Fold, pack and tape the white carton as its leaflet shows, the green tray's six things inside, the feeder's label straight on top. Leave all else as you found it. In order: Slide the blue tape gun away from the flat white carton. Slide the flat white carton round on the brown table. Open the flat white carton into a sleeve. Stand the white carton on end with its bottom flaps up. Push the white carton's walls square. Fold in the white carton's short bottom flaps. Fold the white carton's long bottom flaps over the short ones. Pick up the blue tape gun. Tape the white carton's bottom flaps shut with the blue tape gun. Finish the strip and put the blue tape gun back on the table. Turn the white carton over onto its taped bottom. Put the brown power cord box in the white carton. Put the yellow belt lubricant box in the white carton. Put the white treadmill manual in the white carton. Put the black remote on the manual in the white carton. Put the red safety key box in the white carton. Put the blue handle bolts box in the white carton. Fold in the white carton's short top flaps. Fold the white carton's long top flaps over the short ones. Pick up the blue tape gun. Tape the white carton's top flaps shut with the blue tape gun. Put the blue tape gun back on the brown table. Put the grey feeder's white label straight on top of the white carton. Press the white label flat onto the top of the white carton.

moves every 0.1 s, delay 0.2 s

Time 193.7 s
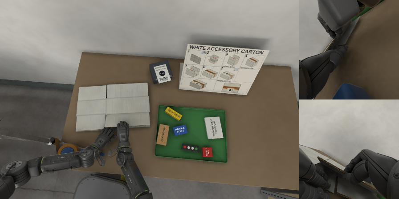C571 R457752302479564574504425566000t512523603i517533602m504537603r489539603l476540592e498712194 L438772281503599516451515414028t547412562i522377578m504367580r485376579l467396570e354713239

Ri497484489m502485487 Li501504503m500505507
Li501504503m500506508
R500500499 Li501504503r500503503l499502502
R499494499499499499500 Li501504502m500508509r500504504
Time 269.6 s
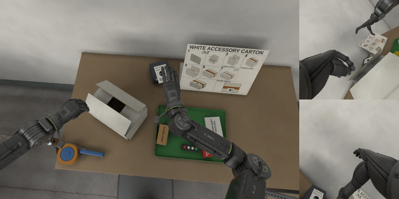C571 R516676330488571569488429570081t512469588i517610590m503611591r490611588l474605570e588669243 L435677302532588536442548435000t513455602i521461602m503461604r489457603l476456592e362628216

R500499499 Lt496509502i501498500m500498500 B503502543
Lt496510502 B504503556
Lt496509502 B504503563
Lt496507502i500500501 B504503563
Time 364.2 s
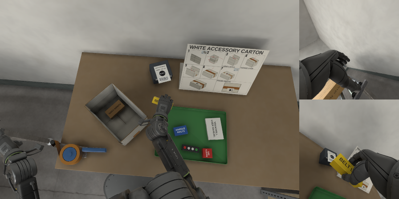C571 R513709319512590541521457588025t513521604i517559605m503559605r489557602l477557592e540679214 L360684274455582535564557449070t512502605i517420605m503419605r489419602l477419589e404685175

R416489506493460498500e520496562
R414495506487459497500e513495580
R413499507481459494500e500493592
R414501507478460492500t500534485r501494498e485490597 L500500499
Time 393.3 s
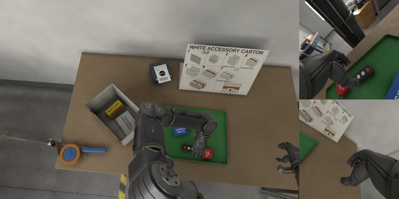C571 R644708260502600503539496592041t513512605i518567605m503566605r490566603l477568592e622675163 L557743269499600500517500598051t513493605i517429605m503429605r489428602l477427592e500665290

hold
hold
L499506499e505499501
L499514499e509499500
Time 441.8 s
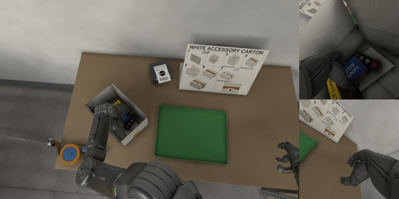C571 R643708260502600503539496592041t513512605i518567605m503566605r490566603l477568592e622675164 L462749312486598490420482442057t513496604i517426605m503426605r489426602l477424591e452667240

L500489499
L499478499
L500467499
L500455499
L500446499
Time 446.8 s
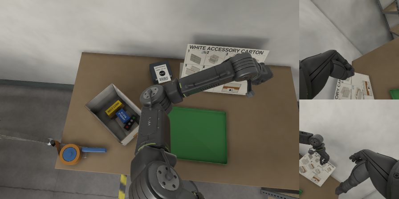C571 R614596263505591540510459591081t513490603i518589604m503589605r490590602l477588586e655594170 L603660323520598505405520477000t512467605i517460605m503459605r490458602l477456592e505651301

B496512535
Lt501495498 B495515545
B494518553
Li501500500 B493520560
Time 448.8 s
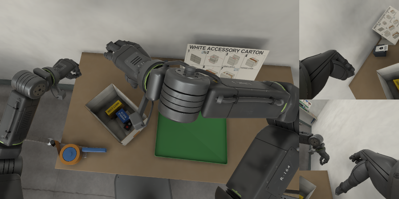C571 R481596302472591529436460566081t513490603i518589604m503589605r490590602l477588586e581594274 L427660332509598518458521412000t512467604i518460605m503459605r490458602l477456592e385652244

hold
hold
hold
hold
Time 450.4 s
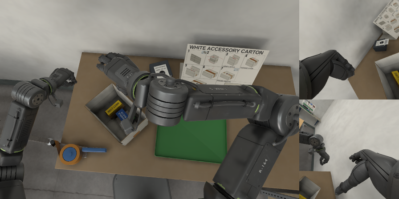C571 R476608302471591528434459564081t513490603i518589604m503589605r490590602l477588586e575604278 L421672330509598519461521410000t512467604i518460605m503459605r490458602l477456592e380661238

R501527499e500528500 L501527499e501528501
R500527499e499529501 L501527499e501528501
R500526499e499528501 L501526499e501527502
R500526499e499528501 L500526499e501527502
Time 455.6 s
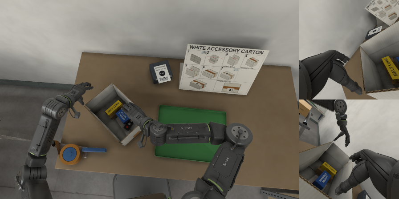C571 R477707302471591528434459564081t513490603i518589604m503589605r490590602l477588586e581673271 L422711329509598519460520411081t512510604i518414605m503412605r489414604l475418589e381696235

Rt500494498i500507497m500504498r500502499
Rt500487493i500515492m500511494r500508496l499504497
Rt498483489i500518488m500516490r500513492l499508494 Ll501500500
Rt499485488i500516488m500516488r500514491l498514488 Ll501501501
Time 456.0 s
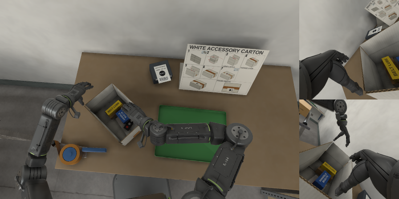C571 R477707302471591528434459564081t513487602i518592603m503591605r490591602l477588586e581673271 L422711329509598519460520411081t513510603i517411604m503411605r489410602l476413586e381696235

Rt499491491i500508492m500511491r500514490l498515486
Ri500505495m500507494r500510492 Ll500499500
Rt501498498
Rl500502497
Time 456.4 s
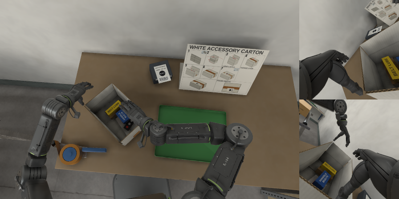C571 R477707302471591528434459564081t512470590i518608591m503609592r489607591l475602574e581673271 L422711329509598519460520411081t513510603i517411604m503411605r489410602l477413586e381696235

Rl500501498
Lt500492501i500507501m500504500r500504500l500504502
Lt500491501m500505500r500505500
Li500507501r500505500l500504502
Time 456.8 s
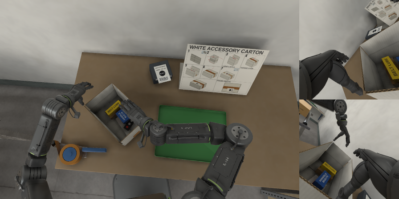C571 R477707302471591528434459564081t513469589i518610590m503611591r489611588l475604572e581673271 L422711329509598519460520411081t513510603i517411604m503411605r489410602l477413586e381696235

Lt499494500i500505500m500504500r500505500l500505502
Lt499495500i500505500m500504500r500505500l500505502
Lt500494500i500504500m500504500r500505500l499506502
Lt500494500i500505500m500505500r500505500l499505501
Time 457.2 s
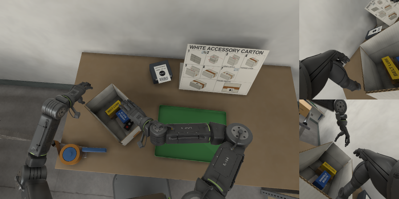C571 R477707302471591528434459564081t513469589i518610590m503611591r489611588l475604572e581673271 L422711329509598519460520411069t513500604i517420605m503416605r489417602l478422591e381696235

Lt500494500i500505500m500505500r500505500l499504500
Lt500495500m500505500r500505500l500501499
Lt500495500i500505500m500505500r500505500l499499499
Lt500496500i500505500m500505500r500505500l499498498
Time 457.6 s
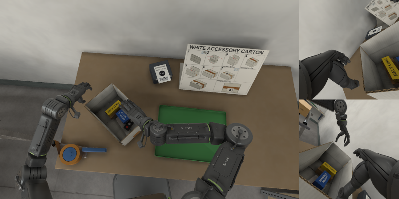C571 R477707302471591528434459564081t513469589i518610590m503611591r489611588l475604572e581673271 L422711329509598519460520411056t513493604i517426605m503422605r490423602l477431593e381696235

Lt500496500i500505500m500505500r500505500l499497498
Lt500496500i500505500m500505500r500505500l500497498
Lt500496500i500505500m500505500r500505500l500493499
Lt500496500i500505500m500505500r500505500l500495500
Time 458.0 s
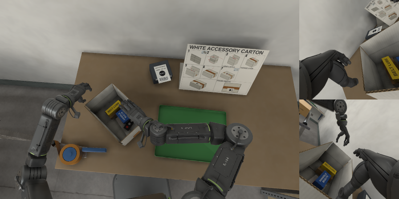C571 R477707302471591528434459564081t513469589i518610590m503611591r489611588l475604572e581673271 L422711329509598519460520411046t513489604i517432605m503428605r490429602l477430592e381696235

Lt500496500i500505500m500505500r500505500
Li500505500m500505500r500505500
Lt500497500i500505500m500505500r500505500
Lt500497500i500505500m500505500r500505500
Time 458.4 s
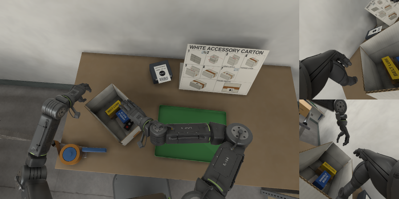C571 R477707302471591528434459564081t513469589i518610590m503611591r489611588l475604572e581673271 L422711329509598519460520411036t513484604i517438605m503434606r490435602l477425592e381696235

Lt500497500i500505500m500505500r500505500
Lt500496500i500505500m500505500r500505500
Li500505500m500506500r500505500
Lt500496500i500505500m500506500r500505500
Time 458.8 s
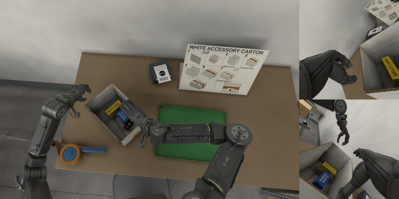C571 R477707302471591528434459564081t513469589i518610590m503611591r489611588l475604572e581673271 L422711329509598519460520411026t513481604i517444605m503440605r490441602l477425592e381696235

Lt500496500i500506500m500506500r500505500
Lt500496500i500506500m500506500r500505500
Lt500496500i500506500m500506500r500505500
Lt500496500i500506500m500506500r500505500
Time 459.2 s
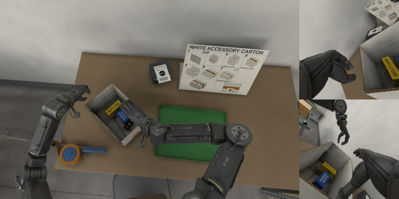C571 R477707302471591528434459564081t513469589i518610590m503611591r489611588l475604572e581673271 L422711329509598519460520411016t513477605i517450606m503447606r490447602l477425592e381696235

Lt500496500i500506500m500506500r500505500
Lt500496500m500506500r500505500
Lt500496500m500505499r500505500
Lt500496500r500505500
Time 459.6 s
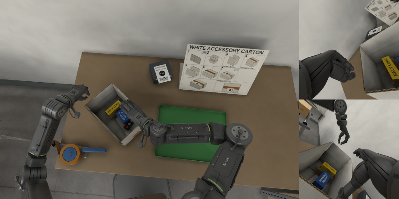C571 R477707302471591528434459564081t513469589i518610590m503611591r489611588l475604572e581673271 L422711329509598519460520411004t513472605i517456606m503454606r490453602l477425592e381696235

Lt500495500r500503500
Lt500495500
Lt500494499
Lt500495498i500501499m500501500
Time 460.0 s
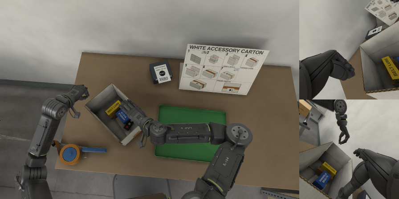C571 R477707302471591528434459564081t513469589i518610590m503611591r489611588l475604572e581673271 L422711329509598519460520411000t513469605i517459605m503458605r490458602l477425592e381696235

Lt500494498i500502499
Lm500501500
R500502499 L499501499
R501507499 L498506500
R502515500 L498514501
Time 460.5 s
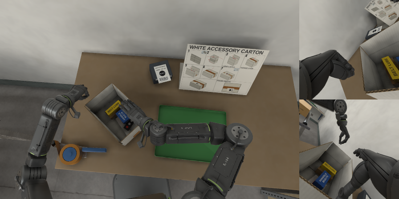C571 R477707302471591528434459564081t513469589i518610590m503611591r489611588l475604572e581673271 L422711329509598519460520411000t512467605i517460605m503459605r490458602l477425592e381696235

R502524502500499500500 L499524501500499500500
R499529505 L502530498
R493529509 L508529493499499501500
R486525514 L515525487497499502500
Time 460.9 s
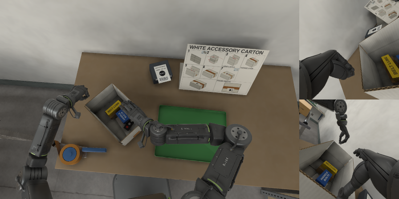C571 R477711302471591528434459563081t513469589i518610590m503611591r489611588l475604572e581675270 L421714330509598518460520411000t512467605i517460605m503459605r490458602l477425592e382697235

R479519519 L522518481495499503500t501495498
R475516523499500499500 L526515477492500504500
R473517525498500497500e467504520 L527513476490500504500
R473520525495500494500e464499523 L526515477488500505500t502492497i500502499m500502499
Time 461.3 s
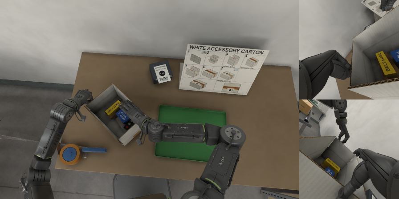C571 R474719306470591528434460563081t513469589i518610590m503611591r489611588l475604572e578680271 L425723327507598516461518410000t511467605i517460605m503459605r490458602l477425592e383701232

R476525522491500490500e461493525 L523516479488500505500t504476489i499512495m501506497l500501500
R479528519486500487500 L519513482488500505500t507463477i498520489m501510494l500502501e505498510
R483531515481500486500 L513507486490500504500t508461473i498522487m501511493e500492510
R487531511479499487500 L505497489493501503500t508464474l500502500e493485511
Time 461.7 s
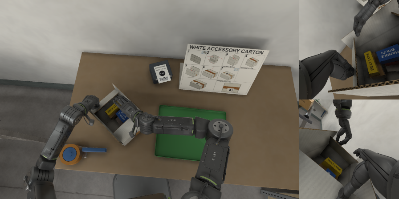C571 R466725314476594522431467565081t513468589i518610590m503611591r489611587l475604572e567680277 L432727320502600505461505408000t511465604i517460605m504459605r490458602l477425592e386703233

R491529508480499491500 L499483491l500501500e484477510
R494525505483499495500 L495469491t508468476e477468510
R498522502487500499500 L494456491499500500500l500501500e474461511
R499519501490500502500t500501501i500498501m500498502 L494454490i498519488e475458510
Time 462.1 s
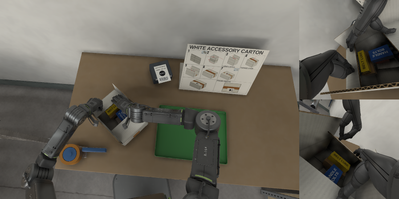C571 R462735317490599502428491568081t513468588i518611589m503612590r489611587l475604572e555676284 L435727316498600496460496408000t511459602i517462604m503459605r490458602l477428592e384699236

R500515500m500497502r500499501 L495460492t508469478i498518489m501511494e479462508
R500512499496500503500 L496470493t506476484i499513493m501509496e484469506
Rm500496503 L497482496t504483490i500509496m500506497
R501506499 L499490498499500500500t502491494i501504498m499504498l500499500
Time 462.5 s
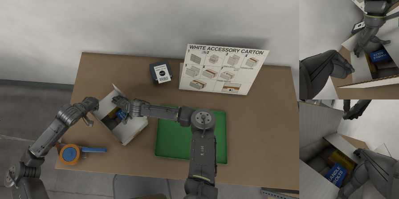C571 R461740318489599490427499569081t513468588i518610590m504613589r490612587l475604572e552675285 L433714313498600496460495408000t511459602i517462604m503458605r490458602l477429592e376687239

Rm500496503 Lt502500499i503500500m500501500
Rm500496503 Lt502503500i505497501m501500500l500498500
Lt501503500
Rm500496503 Ll500498500
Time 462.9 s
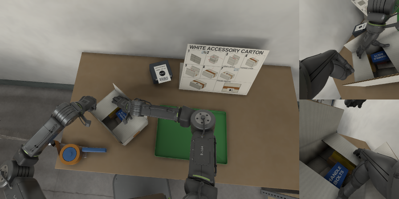C571 R461742318488599488427499569081t513468588i518609590m504612590r490611588l475604572e552676285 L433710312498600495460495408000t510461601i518463604m502458605r490458602l477428592e374682240

Ri500501500
Rt499501502m500495504 Ll501499500
L500500500m500501500l501499500
hold
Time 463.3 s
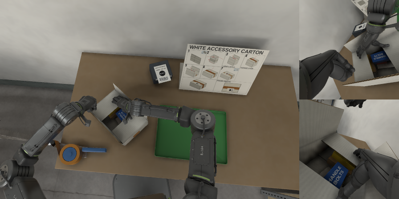C571 R461742318488599489427499569081t513469588i518610590m504612590r490611588l475604572e552676285 L432710312498600495460494408000t510464601i519462604m502458605r490458602l476426592e374682240

hold
Rm499495503 L499499491500503500500e493494495
Rt499501500 L498498479500507500500e484486487
L495497461500514500500e472475475
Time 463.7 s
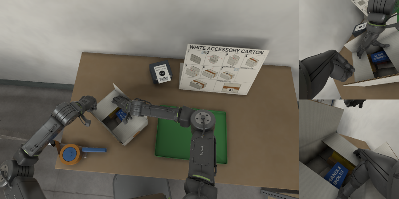C571 R461742318488599489427499569081t513469590i518610590m504611591r490611588l475604571e552677285 L432710312498600495460495408000t510464601i519462604m502458606r490458602l477426592e374682240

L493497447500519500500e467474464
R501503498499500499500t499501500m499495502 L494504445500520499500m501501499
L497512453499518499500
L505519474499513499500
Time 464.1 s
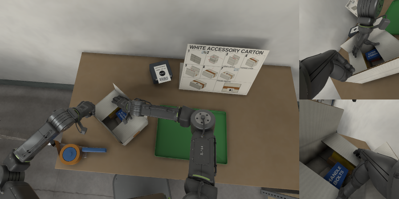C571 R461742318487599488427499569081t513469589i518610590m503611591r490611588l475604571e552676285 L431709303497600496450495414000t510464601i519462604m502458606r490458602l477426592e367677233

L514521495499508500500
Rm500494503 L523518514m500502500
L529515525500502499500
Rt500501502 L531516530503501497500
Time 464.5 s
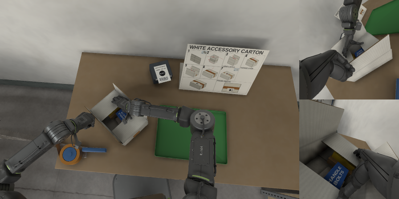C571 R461742318488599488427499569081t512469588i518610590m503611590r490611588l474604571e552676285 L431714293497600496436495423000t510464601i519462604m503458605r490458602l477426592e363676226

R502502498499500500500 L530520530507501494500e524526518
L525529527513503489500t500500499i502496501m500499500e517530501
L519537523518504484500m500498500e510531486
L511542517523505479500
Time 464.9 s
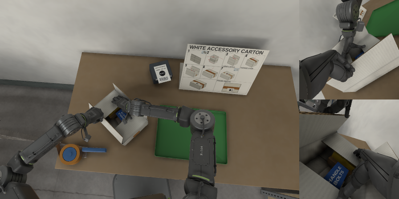C571 R461742318488599488427499569081t512469589i518610590m503610591r490611588l474605571e552676285 L440719301499600499435498424000t510465602i519462604m503461605r490458602l477426592e370681234

L505543512525505477500
L500538507523503480500
Rm500496503 L498531504518500485500
L497520502512499490500i501497501
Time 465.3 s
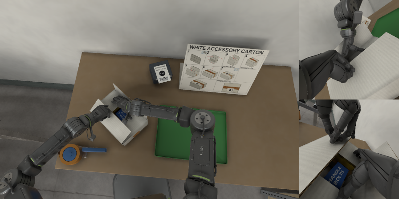C571 R461742318488599488427499569081t512469589i518610590m503610591r490611588l474605571e552676285 L446730308520596518433527430000t510466601i519462604m503460604r490458602l477426592e372690229

Lt501493498i500501500m500501500
Rt501500500m500496502 Lt503478490i498510495m500506497l500501500
Lt506467479i497518490m501510494
Lt507467478i498519489
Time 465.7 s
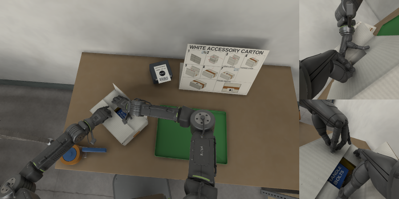C571 R461742318488599488427499569081t513469589i518610590m504610591r490611588l474605571e552676285 L446737309533588533438547437000t511464601i520461604m503459604r490458602l477426592e372693224

Lt509468478i501518489
R501502498m499497502 Lm501513493
R502497498 L501503499t508469478
R502489498500500499500 Lt509469478i498518489
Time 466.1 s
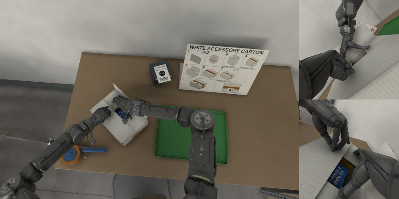C571 R461742318488599488427499569081t513469589i518610590m504610591r490611588l474605570e552676285 L446737310533588534439548437000t510459600i516463603m504457605r490458602l477429593e372693224

R503474498501500499500 L501504499
R505460498502501498500m499497502 L501505498t507472480i499516491m500513493
R508445498502501497500m500502499 L501505498t505479486i500511494m500510495l500497499
R512437500502501497500t499500500 Lt503486492i500507497m499508497
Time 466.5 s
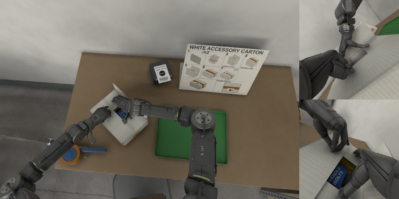C571 R461739318489599489427500569081t513469589i518610590m503608593r490611588l474605570e553675285 L446737310533588534439548437000t511458601i517464603m504456605r490458602l477429593e372693224

R519438506500500500500m501503498e519464502 Lt502494496i502502499m499506498l500496499
R526446514496500504500e526470497 Lt502502500i505498501m500503500
R535463526488500510500 Lt503504500i505497501m501502500l500496499
R540479534483500515500
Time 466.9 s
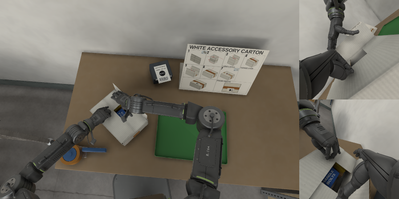C571 R465721318491599491428499570081t513469589i518610590m503610592r490611588l474605570e558666286 L446737309533588534439548437000t508459601i515463604m502456606r490458602l477429593e372693224

R538490535483500517500 Li501496501
R531496530486500515500 Lt500502501
R520499519491500510500 Lm500502500
hold
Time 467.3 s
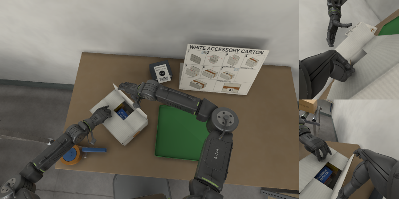C571 R475712326479595477428501569081t512469589i518610590m504610591r490611588l474605570e566663283 L446737310533588534439548437000t510462600i519463604m502456605r490458602l477425592e372694224

Lt502495498i501500500m501504499
Lt504480490i499509496m501509496l500501500
Lt507468479i498516491m502513493l500502501
Lt508468478i498517490
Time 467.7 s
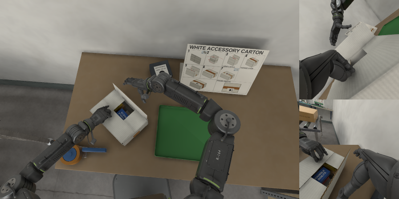C571 R480712331471591470428500569081t512469589i518610590m504610591r490611588l474605570e568665282 L446737310533588534439548437000t509462600i519463604m502456605r490458602l477425592e372694224

Li501516490l500502500
Lt509471479i500517490m502516492l501501500
R500500499 Lt509474481m501518490
R499500499 Ll500501500
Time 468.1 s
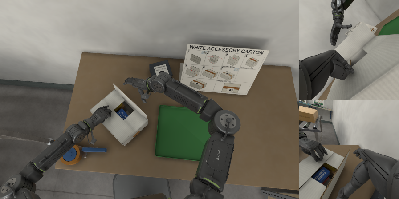C571 R480712331471591470428500569081t512469589i518610590m504610591r490611588l474605570e568666282 L446737310533588534439548437000t509455599i516465603m503452607r490458602l476427592e372694224

Lt508478485i500514491l500501500
Lt506485491i500510493m502516492
Lt505492497i501506496m501513494l500499500
Lt504500502i502501498m502511495
Lt502509506i504496500m503506497l500499500
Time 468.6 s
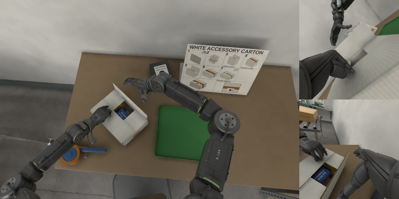C571 R480712331471591470428500569081t512469589i518610590m504610591r490611588l474605570e568666282 L446737310534588534439548437000t508453598i516465603m501452608r490458602l477429592e372694224

Lt502511506i504495500m503506497l500498500
R500503499 Lt500511505i502495501
R500509499
R498518497 Lt499508503i502497502l500499500
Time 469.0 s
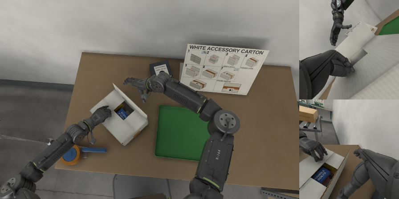C571 R480712331471591470428500569081t512469589i518610590m504610591r490611588l474605570e568666282 L446737310533588535439548437000t511454601i519463601m502453607r490458602l477427592e372694224

R495527494
R490529488
R484526482 Lt499507502
R478520476501501499500e491504503 Lt501492495i499505498m502511496
